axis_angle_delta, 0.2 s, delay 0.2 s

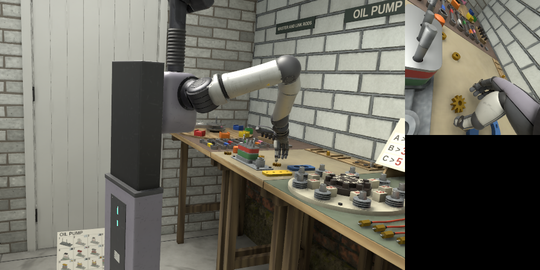R 502 -141 887, 0 0 -100, 89 46 0, 57, tips 12 5 104, 18 74 105, 3 74 106, -11 74 102. Base. Camera -648 -1105 1203, 60 79 -16, 80 -60 6

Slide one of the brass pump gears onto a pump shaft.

position: 0.1 0.2 -1.5; gripper: 3.4; thumb: 0.1 1.9 -0.2; index: -0.1 -1.1 -0.1; middle: 0.0 -0.8 -0.1; ring: 0.0 -0.5 0.0
